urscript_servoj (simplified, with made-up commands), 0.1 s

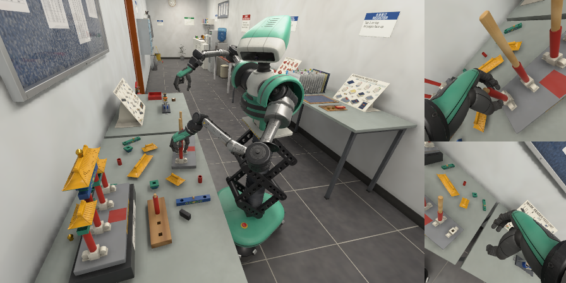R joints 27 109 -5 131 91 -59 39, 418 -299 315, 0 0 -100, 100 8 0, 41, tips 15 19 124, 24 75 125, 6 75 125, -10 40 66, -21 39 59. L joints 47 42 -56 118 32 -74 45, 479 75 100, 1 -2 -100, -95 31 -1, 24, tips 16 -27 125, 24 -66 126, 6 -66 125, -10 -42 59, -22 -41 53. Torso joints 263. Base. Camera 536 983 672, -21 -84 -50, -97 22 3
right: servoj([0.4637, 1.8942, -0.0953, 2.2944, 1.5920, -1.0368, 0.6783])
right: rq_move(146)
right: set_thumb([0.015, 0.019, 0.124])
right: set_index([0.024, 0.075, 0.125])
right: set_middle([0.006, 0.075, 0.125])
right: set_ring([-0.010, 0.040, 0.066])
right: set_little([-0.021, 0.039, 0.059])
left: servoj([0.8246, 0.7301, -0.9795, 2.0574, 0.5650, -1.3001, 0.7822])
left: rq_move(190)
left: set_thumb([0.016, -0.027, 0.125])
left: set_index([0.024, -0.066, 0.126])
left: set_middle([0.006, -0.066, 0.125])
left: set_ring([-0.010, -0.042, 0.059])
left: set_little([-0.022, -0.041, 0.053])
set_torso([0.263])
set_base([0.000, 0.000, 0.0000])

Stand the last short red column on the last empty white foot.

right: set_thumb([0.015, 0.018, 0.124])
right: set_index([0.024, 0.074, 0.125])
right: set_ring([-0.010, 0.040, 0.065])
right: set_little([-0.022, 0.040, 0.059])
left: servoj([0.8305, 0.7297, -0.9753, 2.0617, 0.5719, -1.3087, 0.7813])
left: rq_move(185)
left: set_thumb([0.015, -0.025, 0.125])
left: set_index([0.024, -0.069, 0.126])
left: set_middle([0.006, -0.068, 0.125])
left: set_ring([-0.010, -0.041, 0.063])
left: set_little([-0.022, -0.040, 0.057])
set_base([0.000, 0.000, 0.0002])
